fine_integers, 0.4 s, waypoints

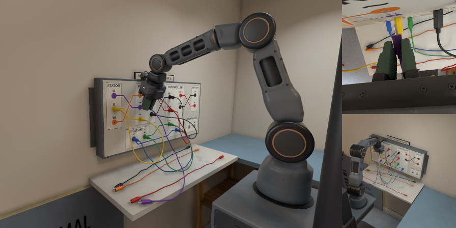R 563 110 293, 43 0 -90, 2 -100 1, 12. Base. Camera -62 615 378, 69 -71 -15, -72 -70 3
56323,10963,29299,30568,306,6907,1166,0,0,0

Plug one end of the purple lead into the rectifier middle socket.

57776,10764,29424,30558,297,6917,0,-5,0,-4
